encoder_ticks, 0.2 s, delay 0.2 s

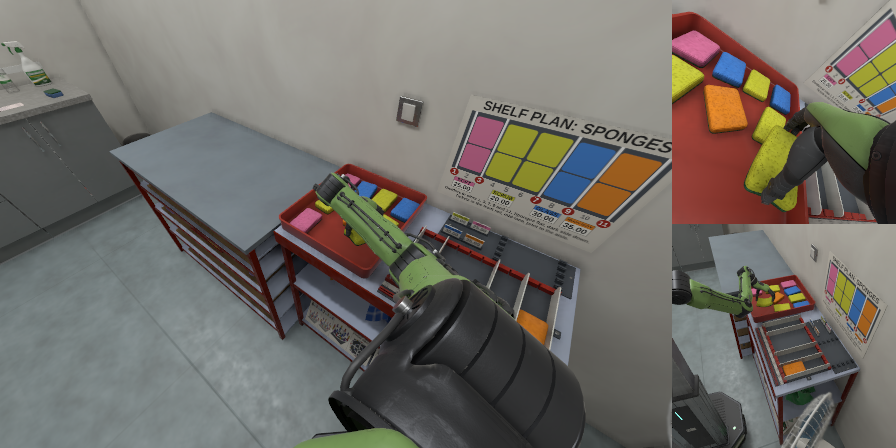R joints 18 42 79 -105 83, 430 -559 107, -11 -1 -99, -20 -98 3, 95, tips 15 -8 124, 21 101 125, 4 102 125, -13 97 121. Torso joints 814. Base. Head -49 46. Camera 104 -62 716, 46 -52 -72, -75 -66 0
2257,2524,2951,849,2994,95,15,-8,124,21,101,125,4,102,125,-13,97,121,814,0,0,2048,1493,2568

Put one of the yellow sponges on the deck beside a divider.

2258,2525,2952,847,2993,91,15,-5,125,21,100,126,4,101,125,-13,95,121,814,-109,7,1966,1494,2568
